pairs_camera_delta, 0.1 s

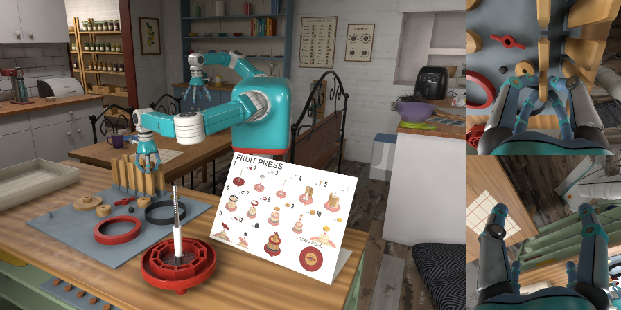R -197 -312 1948, 0 95 31, -16 31 -94, 126, tips 0 -73 123, 72 0 123, 0 72 123, -72 0 123. L -339 59 1398, 0 95 32, -21 -31 93, 21, tips 0 17 123, 18 0 123, 0 -18 123, -18 0 123. Base. Camera 632, 0 -95 -31

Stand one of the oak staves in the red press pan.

R: position x=+0 y=+0 z=+0 | L: position x=+0 y=+0 z=+0 grip=-18 thumb thumb_x=+0 thumb_y=-5 thumb_z=+0 index index_x=-5 index_y=+0 index_z=+0 middle middle_x=+0 middle_y=+5 middle_z=+0 ring ring_x=+5 ring_y=+0 ring_z=+0 | base forward=+0 left=+0 turn_left=+0.0
